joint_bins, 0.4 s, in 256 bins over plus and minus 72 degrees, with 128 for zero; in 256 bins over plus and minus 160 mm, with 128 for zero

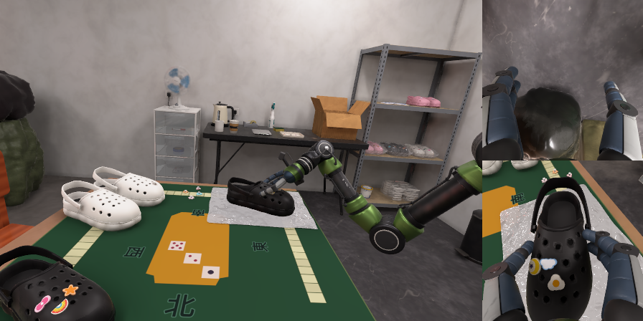R joints 39 25 111 -125 97 -103, 625 -491 826, 73 -23 -64, -30 -95 0, 76, tips 0 -52 145, 12 37 146, -12 44 146. L joints 0 26 45 0 -99 0, 564 220 372, 20 0 -98, -98 0 -20, 126, tips 0 75 145, 12 -74 147, -12 -74 147. Torso joints 336. Camera 777 384 1192, -6 -95 -29, -100 3 8

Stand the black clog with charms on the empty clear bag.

128 128 128 128 128 128 154 128 100 131 128 146 131 128 154 133 128 128 128 128 128 128 255 128 128 128 128 128 128 128 128 128 128
